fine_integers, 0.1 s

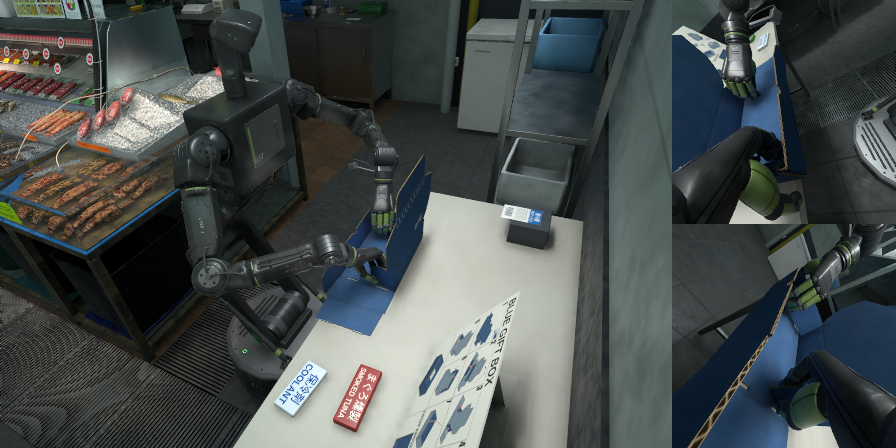R 489 -92 19, 45 5 -89, 7 99 9, 0, tips 13 37 123, 20 51 125, 5 51 124, -13 49 121, -29 49 110. L 391 142 31, -5 12 -99, -33 93 13, 53, tips 15 -13 124, 21 -80 125, 4 -83 125, -12 -91 121, -27 -90 109. Base. Camera 849 -871 870, -42 68 -60, 88 48 -7
48942,-9200,1922,1208,26708,969,0,1316,3738,12305,2009,5051,12518,458,5059,12409,-1266,4940,12143,-2872,4934,10961,39053,14183,3114,5289,-30599,-1971,5323,1544,-1332,12398,2060,-8045,12521,436,-8265,12504,-1200,-9063,12134,-2683,-9016,10878,0,0,0

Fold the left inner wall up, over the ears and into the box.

48803,-9386,846,1184,26850,829,0,1600,5053,11855,2052,4186,12219,389,4896,12270,-1176,4751,12011,-2815,4871,10937,39726,14378,2908,3163,-30646,-1306,4910,1542,-1595,12397,2060,-7549,12521,430,-8503,12554,-1219,-9007,12150,-2775,-9305,10789,2,2,2
